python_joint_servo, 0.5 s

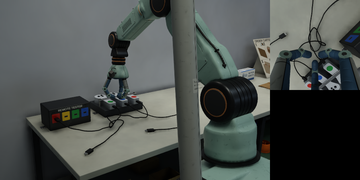R joints 0 31 84 7 62 -14, 520 28 116, -10 11 -99, 98 18 -8, 21, tips 0 -18 133, 16 9 132, -16 9 132. Torso joints 258. Base. Camera -528 681 525, 78 -56 -29, -58 -82 1
arm.servo_j([-0.003, 0.540, 1.472, 0.121, 1.085, -0.236])
arm.gripper.move(0.021)
arm.move_thumb(0.000, -0.018, 0.133)
arm.move_index(0.016, 0.009, 0.132)
arm.move_middle(-0.016, 0.009, 0.132)
torso.move(0.258)
base.move(0.000, 0.000, 0.000)

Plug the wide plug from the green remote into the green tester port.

arm.servo_j([-0.173, 0.410, 1.657, 0.001, 1.024, -0.547])
arm.move_thumb(0.000, -0.018, 0.132)
arm.move_index(0.017, 0.010, 0.132)
